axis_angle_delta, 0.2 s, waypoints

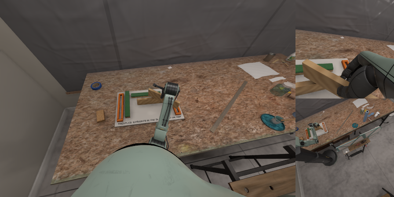R 627 -214 991, 16 21 -97, 78 -63 0, 13, tips 20 37 149, 28 68 150, 5 69 149, -16 68 145. Base. Head -8 50. Camera 106 -11 1604, 63 -9 -77, -14 -99 0

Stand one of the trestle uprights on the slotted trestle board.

position: 1.0 -2.4 -0.1; rotation: -0.06 -0.05 -1.00 9.0; gripper: 0.0; thumb: 0.0 1.8 -0.5; index: -0.1 -1.2 -0.4; middle: 0.0 -0.2 -0.1; ring: 0.0 -0.2 -0.1
base: 0.0 0.0 0.0
head: -0.1 -0.1
